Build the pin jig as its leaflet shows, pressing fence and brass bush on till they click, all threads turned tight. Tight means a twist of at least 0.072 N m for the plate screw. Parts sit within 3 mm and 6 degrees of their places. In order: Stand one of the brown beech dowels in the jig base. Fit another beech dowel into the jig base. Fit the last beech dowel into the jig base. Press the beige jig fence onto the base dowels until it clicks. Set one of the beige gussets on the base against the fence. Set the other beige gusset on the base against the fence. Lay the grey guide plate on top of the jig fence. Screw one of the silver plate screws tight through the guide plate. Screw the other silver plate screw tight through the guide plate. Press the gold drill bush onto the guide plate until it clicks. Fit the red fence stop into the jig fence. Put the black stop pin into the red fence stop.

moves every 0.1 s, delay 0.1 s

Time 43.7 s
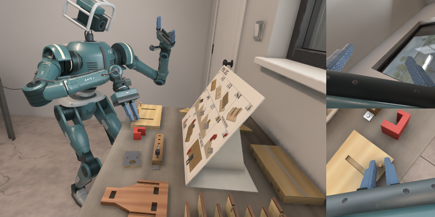C522 R475595445545580460432502427018e384567436 L504500531500428431560555442110e498592624

L512548448523496522500e510491488
L506554452527495516500e510490488
L502555460530493509500e511487490
L499554469532492502500e512484490
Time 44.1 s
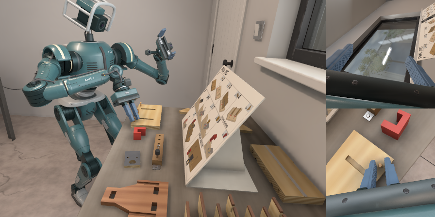C522 R475595445545580460432502427018e384567436 L507520509521460411543586472110e502589618

L498551479532491497500e512482491
L498549487533492493500e511482491
L498547494533494490500e510481492
L497545501533496490500e509482493
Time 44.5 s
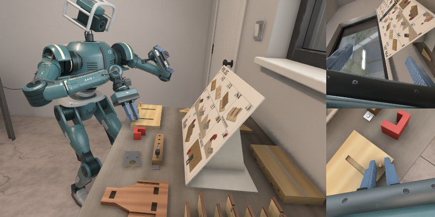C522 R475594445545580460432502427018e384568436 L506542500531504405551584520110e507582613

L498542507532497490500e508483493
L498538512531499489500e506484492
L499535516530500490500
L499530518528500491500
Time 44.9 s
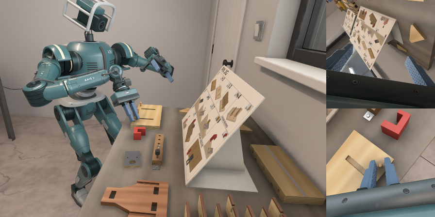C522 R475595445545580460432502427018e384568436 L504560503538540416563555555110e510575610

L499526519526501491500
L500521519523502492500
L501517519521501493500
L501513518518501495500
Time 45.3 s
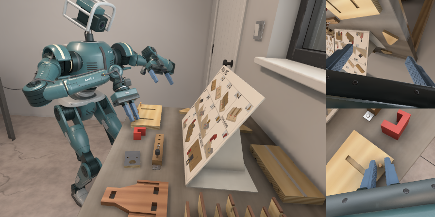C522 R475595445545580460432502427018e384567436 L505571511545561435570522568110e512569608

L500510515514501496500
L501508512511501497500
L501505509508501498500
L500503505505500499500
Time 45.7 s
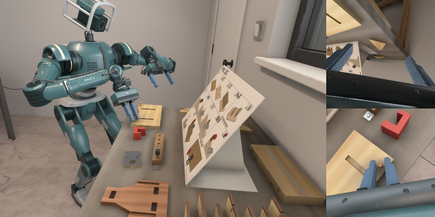C522 R475595445545580460432502427018e384567436 L505576518548570448572502569110e513566608

hold
L500500500
hold
hold
R500490500
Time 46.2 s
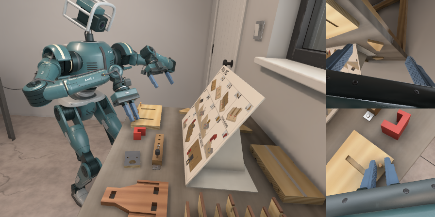C522 R475595445545580460432502427018e384567436 L505576518549571449572500569110e513565607

R498479499499499499500
R489473496497494495500
R479472492495490491500
R471471488493486488500
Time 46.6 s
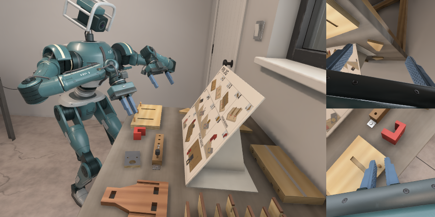C522 R470584444554574460438503421018e376564434 L505576518549571449572500569110e513565607

R467469487492483486500
R466470488492483486500
R468472490492485488500
R475478492494489490500
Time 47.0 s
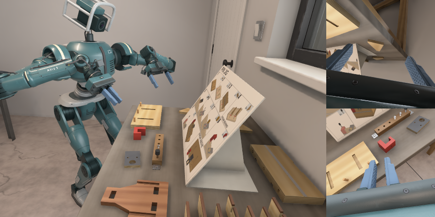C522 R456571439576557467460501409018e345560435 L505576518549571449572500569110e513565607

R482484493496492493500
R491492496498495496500
hold
R500500500
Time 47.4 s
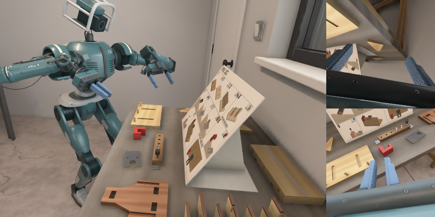C522 R451567438582550472467500406018e334557439 L505576518549571449572500569110e513565607

hold
hold
B500501498
B500504494
B500507489
